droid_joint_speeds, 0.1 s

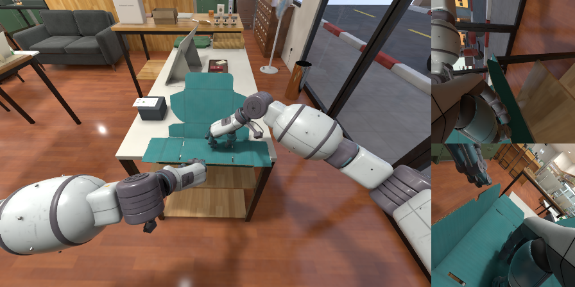R joints 81 36 -59 98 77 -64 -42, 725 -25 825, 18 1 -98, 4 100 2, 33, tips 21 31 154, 30 85 155, 5 85 154. L joints 71 55 -72 143 6 -66 -8, 567 99 881, 77 26 -58, -24 96 11, 3, tips 22 -46 153, 30 -70 155, 6 -71 155. Torso joints 420. Base. Head 0 47. Camera 220 0 1372, 68 0 -73, 0 -100 0

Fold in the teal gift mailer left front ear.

[0.00, 0.00, 0.00, 0.00, 0.00, 0.00, 0.00, 0.68, 0.000, 0.000, 0.000, 0.000, 0.000, 0.000, 0.000, 0.000, 0.000, 0.33, 0.28, 0.20, -0.05, 1.37, 0.18, -0.16, 1.00, 0.000, -0.019, 0.000, 0.000, 0.016, 0.000, 0.000, 0.024, 0.000, 0.000, 0.000, 0.000, 0.00, 0.00, 0.00]
